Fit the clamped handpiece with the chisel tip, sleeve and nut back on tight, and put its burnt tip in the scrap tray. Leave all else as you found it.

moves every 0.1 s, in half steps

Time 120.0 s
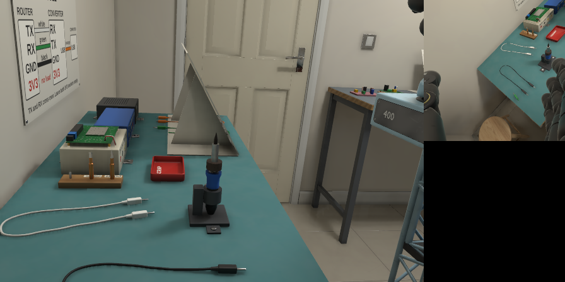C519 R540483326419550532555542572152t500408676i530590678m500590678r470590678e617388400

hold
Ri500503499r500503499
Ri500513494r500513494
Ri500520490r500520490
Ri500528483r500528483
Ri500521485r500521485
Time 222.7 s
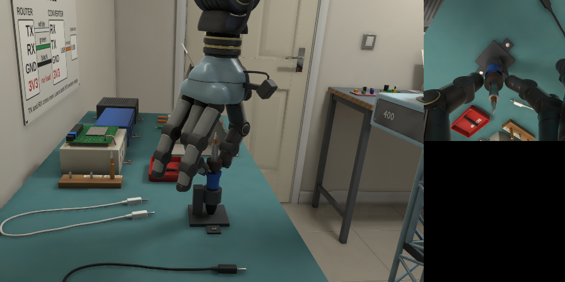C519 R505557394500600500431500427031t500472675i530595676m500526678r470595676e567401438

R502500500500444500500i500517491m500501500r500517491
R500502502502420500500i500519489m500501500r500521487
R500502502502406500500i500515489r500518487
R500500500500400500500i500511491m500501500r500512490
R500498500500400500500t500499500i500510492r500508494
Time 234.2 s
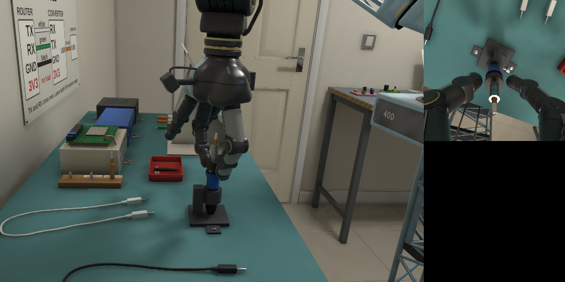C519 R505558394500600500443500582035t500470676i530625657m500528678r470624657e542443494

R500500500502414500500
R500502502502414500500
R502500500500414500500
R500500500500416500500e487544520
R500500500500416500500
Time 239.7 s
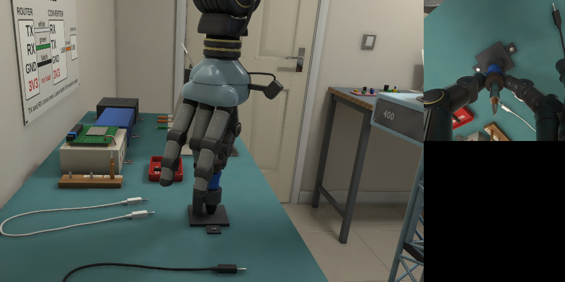C519 R505558394500600500445500416021t500477675i530595676m500521678r470595677e566402441

R500498498500554500500t500501500m500501500
R500498500500530500500t500500499
Rt500500499m500501500
Rt500500499m500501499
Rt500499500m500502500
Rt500496500i500505497m500505500r500506497
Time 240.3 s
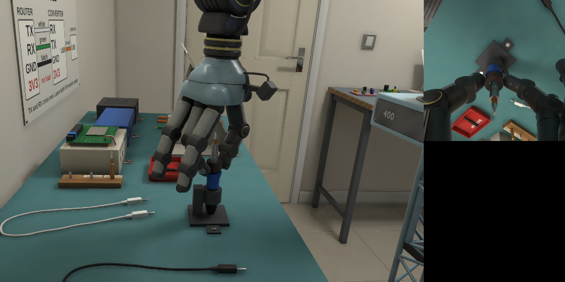C519 R505558394500600500430500428026t500474676i530595676m500524678r470595677e567401437

Rt500495500i500516491r500517491
Ri500520488r500520488
R500500500500496500500t500498500i500517489r500519487
R500500500500474500500i500512492r500513490
R500500500500446500500i500508494r500510492
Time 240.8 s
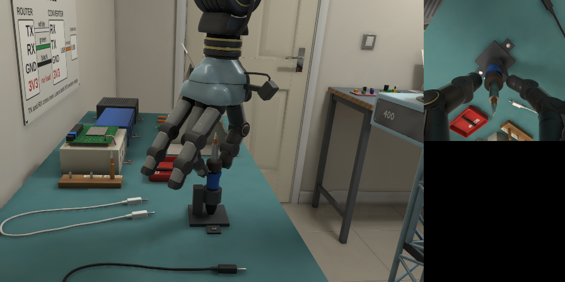C519 R505558394500600500436500423035t500470676i530617663m500528678r470618662e567401438

R500502502500422500500i500507495
R500502500502408500500i500505496
R500500500502402500500
R500498500500402500500r500501499
R500500500500402500500
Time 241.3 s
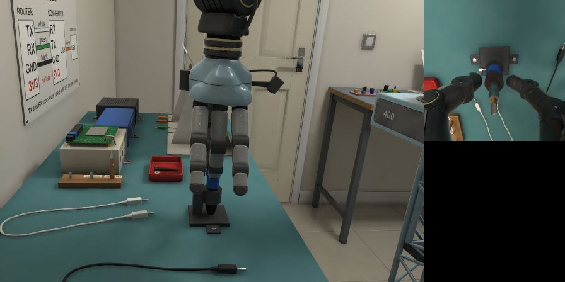C519 R505558394500600500513500401035t500470676i530624657m500528678r470624657e563404448

R500500500500402500500
R500500500500402498500
R500500500500402500500e476530555
R498502500500402500500
R500502500500402500500
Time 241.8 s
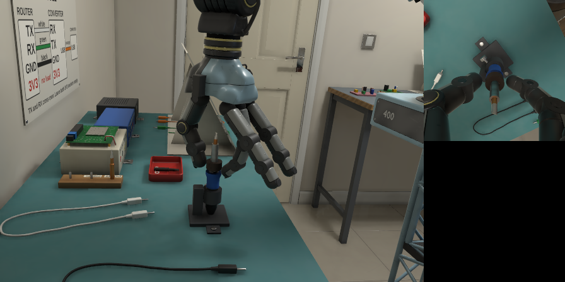C519 R505558394500600500587500451035t500470676i530624657m500528678r470625657e557411461

R500500500500402500500
R500500500500402500500
R500500500500404500500
R500500500500406500500
R500500500500406500500
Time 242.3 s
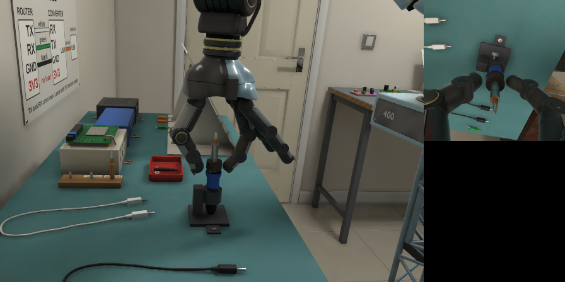C519 R505558394500600500592500538035t500470676i530624657m500528678r470625657e552420475

R500502500500406500500
R500502500500406500500
R500500500502408500500
R500500498500410500500
R500500498500410500500
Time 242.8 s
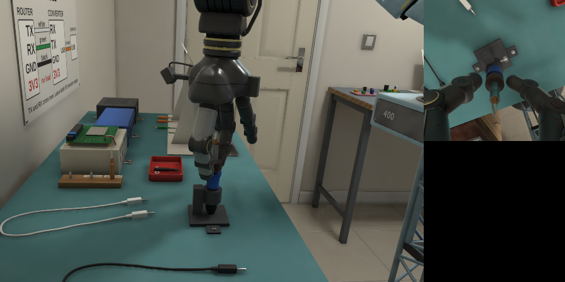C519 R505558394500600500530500595035t500470676i530624657m500528678r470625657e546431485

R502500502500410500500e483548535
R502500500500420500500t500503500m500497500
R500502500500442500500t500505500m500495500
R500500500500466500500m500495500
R502500500500484500500t500505500m500495500
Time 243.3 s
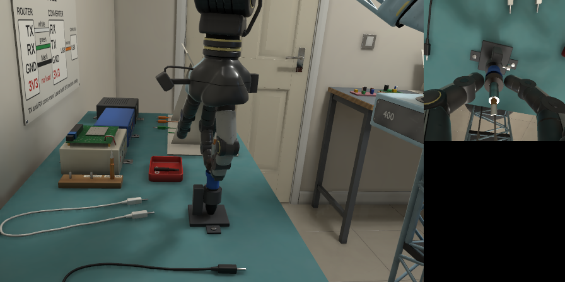C519 R505558394500600500469500595027t500473676i530624657m500524678r470625657e543441492

Rt500505500m500495500
Rt500500501m500499500
R500500500t500506498i500498502m500489496r500497502
R500500500500506500500t500514494i500493506m500477490r500493506
R500500500500518500500t500521491m500469485r500492506
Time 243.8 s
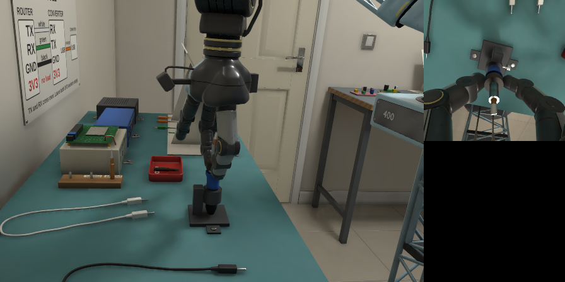C519 R505558394500600500470500595021t500476675i530620661m500521677r470620660e543441492

R500500498500534500500i500492506m500470486r500492506
R500498500500554500500t500520492i500492506m500469486r500492506
R500498500500572500500i500492506r500492505
R500498500500584500500i500492505r500492505
R500498500500590500500i500492505r500492505e515460468
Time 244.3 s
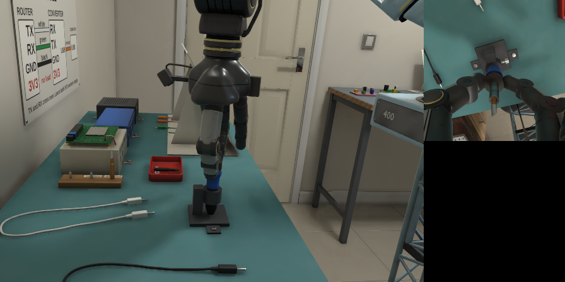C519 R505558394500600500530500595020t500477675i530608670m500520677r470608669e546433486

R498498500500592500500i500492505r500492504
R498498500500592500500i500492505r500492504
R500498498500594502500i500494503r500493504
R500498498500588502500
R498498500500568500500r500496503
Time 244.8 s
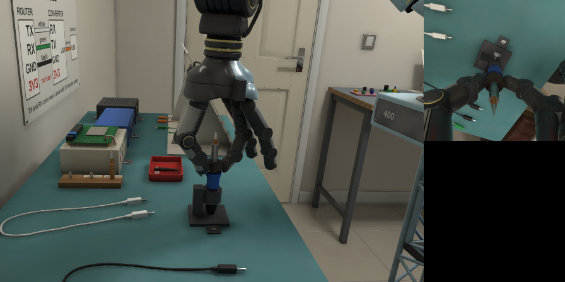C519 R505558394500600500591500542020t500477675i530599675m500521677r470598675e551421476

R498498500500550500500i500497501r500496502
R498498500498542500500
R498498500500540502500i500496501
R498498500500540500500
R498498500500540500500
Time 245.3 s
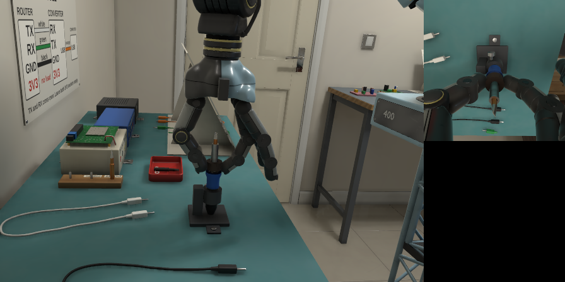C519 R505558394501600500600499504020t500477675i530594676m500521677r470594676e554416470

R498498500500542500500
R498498500500542502500
R498498500500542502500
R498498500500540502500
R498498500500540500500
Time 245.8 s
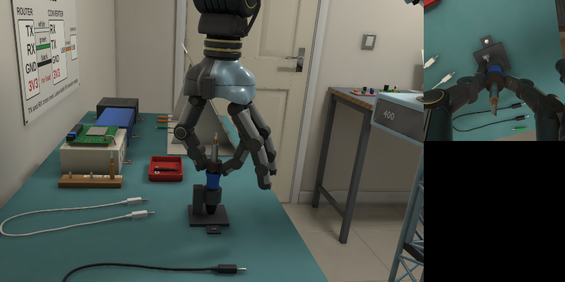C519 R505558394500600500594500466020t500477675i530594676m500521677r470594676e556412464

R498498500500542500500
R498498500500542500500
R498498500500540500500
R498498500500540502500
R498498500500538502500
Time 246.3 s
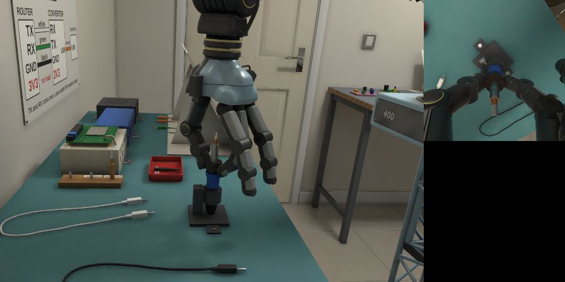C519 R505558394500600500575500433020t500478675i530594676m500521677r470594676e559409458

R500498500500528500500
R500500500500488500500
hold
hold
hold
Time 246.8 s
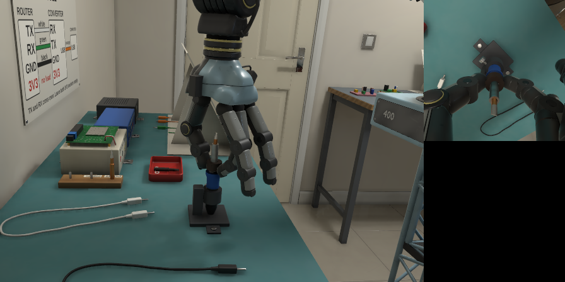C519 R505558394500600500576500435020t500477675i530594676m500521677r470594676e559409458

hold
Rt500511496m500482493
Rt500501500m500498500
Rt500499500m500501500
hold
Rt500499500
Rm500500499
Rt500496500i500504498m500504500r500504498
Rt500490500i500515493m500509500r500516492
Rt500490500i500522488m500510500r500520489
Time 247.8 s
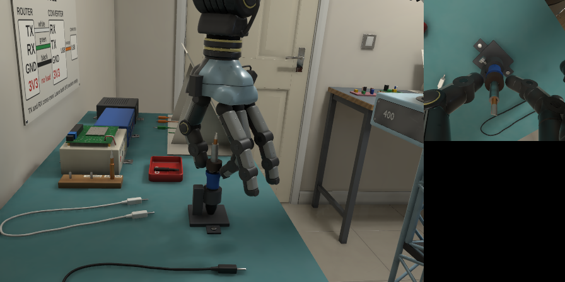C519 R505558394500600500576500435036t500470676i530604672m500529678r470604672e559409458

Rt500493500i500519488m500506500r500519488
Rt500497500i500515489r500514490
Ri500510492r500510492
R500490500r500506495
R500468500r500503497
